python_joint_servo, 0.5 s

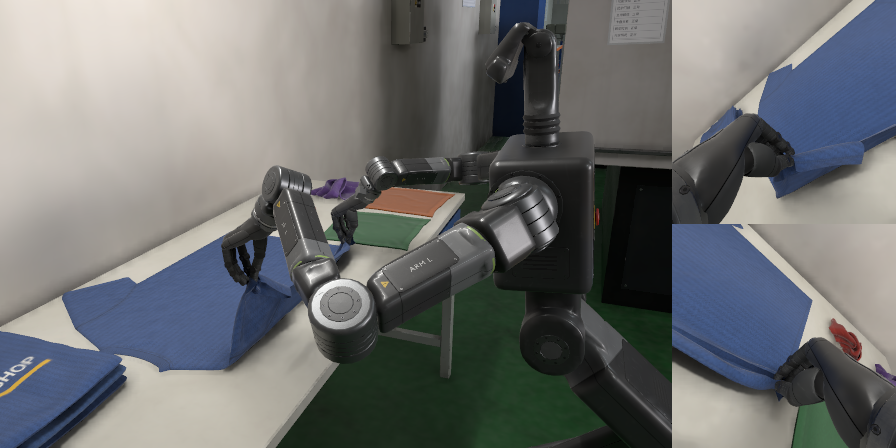R joints 68 53 -66 108 -135 73 -126, 540 -242 843, -1 0 -100, 100 -2 -1, 0, tips 14 40 124, 22 51 126, 3 51 125, -13 47 122, -28 49 109. L joints 67 48 -45 108 50 -90 43, 543 244 942, 0 0 -100, -100 1 0, 0, tips 15 -41 125, 23 -52 126, 4 -50 126, -12 -47 122, -27 -49 109. Torso joints 231. Base. Camera -35 1108 1405, 38 -86 -33, -92 -40 -3
right.servo_j([1.180, 0.930, -1.153, 1.884, -2.351, 1.276, -2.196])
right.gripper.move(0.000)
right.move_thumb(0.014, 0.040, 0.124)
right.move_index(0.022, 0.051, 0.126)
right.move_middle(0.003, 0.051, 0.125)
right.move_ring(-0.013, 0.047, 0.122)
right.move_little(-0.028, 0.049, 0.109)
left.servo_j([1.166, 0.838, -0.791, 1.894, 0.878, -1.575, 0.748])
left.gripper.move(0.000)
left.move_thumb(0.015, -0.041, 0.125)
left.move_index(0.023, -0.052, 0.126)
left.move_middle(0.004, -0.050, 0.126)
left.move_ring(-0.012, -0.047, 0.122)
left.move_little(-0.027, -0.049, 0.109)
torso.move(0.231)
base.move(0.000, 0.000, 0.000)

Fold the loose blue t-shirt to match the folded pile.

right.servo_j([1.227, 0.884, -1.143, 1.797, -2.317, 1.283, -2.252])
right.move_thumb(0.020, 0.079, 0.100)
right.move_index(0.019, 0.028, 0.114)
right.move_middle(0.005, 0.039, 0.119)
right.move_ring(-0.012, 0.048, 0.122)
right.move_little(-0.027, 0.049, 0.109)
left.servo_j([1.240, 0.773, -0.795, 1.774, 0.879, -1.586, 0.687])
left.move_thumb(0.021, -0.085, 0.099)
left.move_index(0.018, -0.027, 0.113)
left.move_middle(0.005, -0.037, 0.118)
left.move_ring(-0.012, -0.048, 0.122)
